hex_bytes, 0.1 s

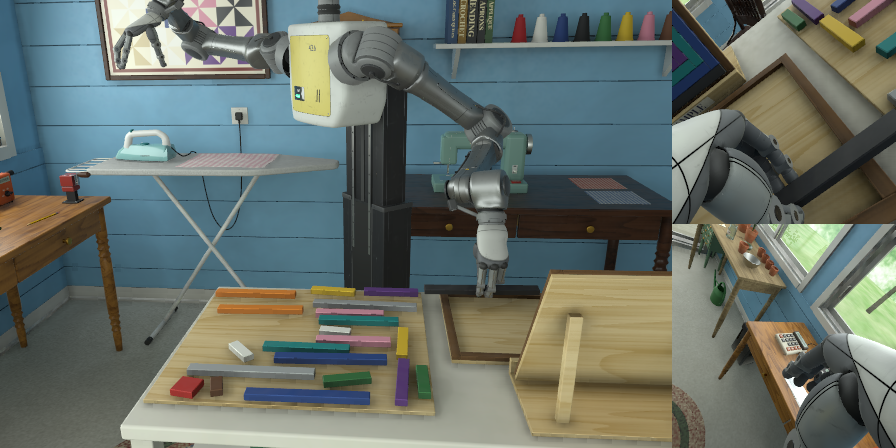R -571 57 1718, 0 100 0, -84 0 -54, 104, tips 9 -10 133, 25 112 135, 7 113 135, -11 113 131. L 330 550 1188, 2 97 23, 6 -23 97, 18, tips 16 -33 135, 26 -67 135, 7 -67 136, -11 -45 65. Base. Camera 604, -1 31 95, 100 2 0

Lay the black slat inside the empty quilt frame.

80080080080080080000080080080080080080080080080080080080073F82C8377E07F7831F79800800800800800800800800800800800800800800800
